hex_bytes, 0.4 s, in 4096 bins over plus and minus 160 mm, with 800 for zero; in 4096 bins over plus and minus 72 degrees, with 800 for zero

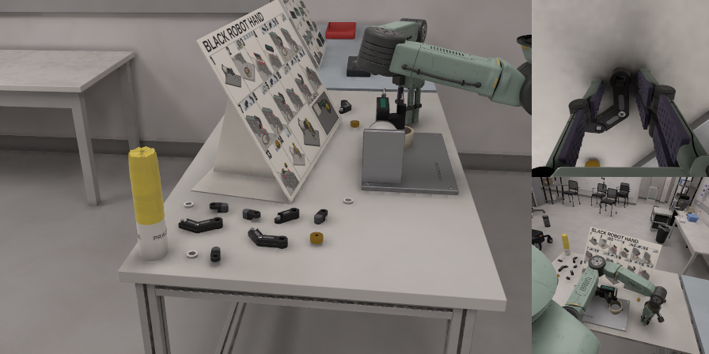R 400 586 1660, 1 100 0, 49 0 -87, 39. Base. Camera 609, -1 43 90, 100 2 0

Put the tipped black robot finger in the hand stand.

803801806800800800FF0800800800
